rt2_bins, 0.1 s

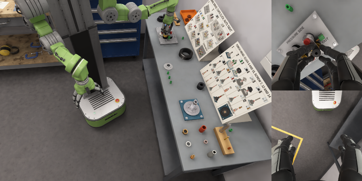R 430 -159 974, 0 0 -100, 0 100 0, 126, tips 18 -74 147, 18 74 147, -18 74 147, -18 -74 147. L 135 637 877, 0 0 -100, 37 -93 0, 12, tips 18 14 147, 18 -14 146, -18 -15 147, -18 14 146. Base. Camera 950 -231 1761, -45 32 -83, 56 83 2

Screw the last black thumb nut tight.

0 128 128 128 128 128 128 0 128 128 128 128 128 128 128 128 128 128 128 128 129 128 128 128 128 174 230 128 128 128 128 128 128 128 128 128 128 128 128 128 128 128
